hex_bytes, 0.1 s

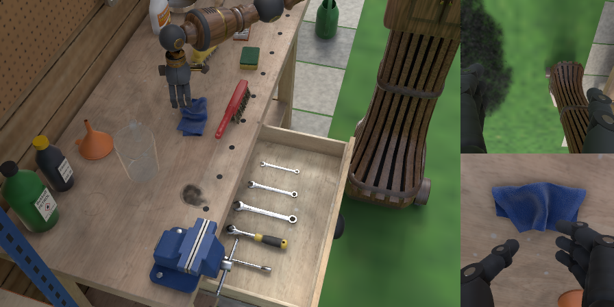R -205 1092 1109, 1 100 -1, 4 -1 -100, 47, tips 0 -33 145, 23 32 146, 0 32 147, -23 31 147. L 860 896 853, 0 100 0, -95 0 32, 126, tips 0 76 145, 23 -74 147, 0 -74 147, -23 -74 147. Camera 1350, -4 78 62, 100 5 0

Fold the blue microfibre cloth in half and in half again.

7FE7F88088018027C7B0C8008218008007DF8008007DF8008007DE800800800800800800800000800800800800800800800800800800800800
